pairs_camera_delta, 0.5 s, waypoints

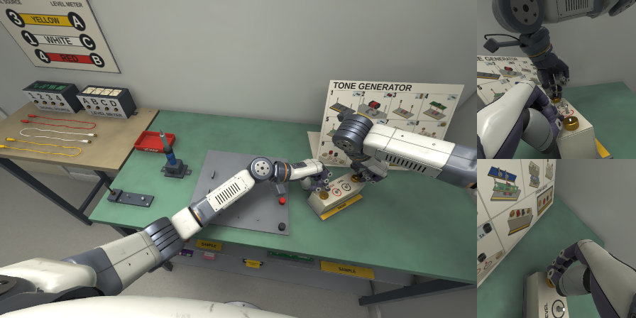R 380 57 635, 1 65 76, 100 3 -4, 0, tips 29 53 116, 22 56 123, 6 57 123, -10 43 55, -22 42 50. L 273 88 615, 71 61 35, -70 68 24, 0, tips 21 -43 80, 18 -45 123, 7 -44 74, -10 -40 66, -22 -39 60. Base. Camera 1446, 0 -65 -76

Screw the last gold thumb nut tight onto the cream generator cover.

R: position x=+0 y=+0 z=+1 grip=+1 thumb thumb_x=-9 thumb_y=+11 thumb_z=-4 index index_x=-1 index_y=-14 index_z=-5 middle middle_x=+0 middle_y=-13 middle_z=-6 ring ring_x=+0 ring_y=+0 ring_z=+0 little little_x=+0 little_y=+0 little_z=+0 | L: position x=+1 y=+7 z=+6 rotation rx=-0.2 ry=-0.5 rz=+0.6 thumb thumb_x=+0 thumb_y=-1 thumb_z=+0 index index_x=+0 index_y=+3 index_z=-2 middle middle_x=+0 middle_y=+0 middle_z=+0 ring ring_x=+0 ring_y=-1 ring_z=+0 little little_x=+0 little_y=+0 little_z=+0 | base forward=+0 left=+0 turn_left=+0.0
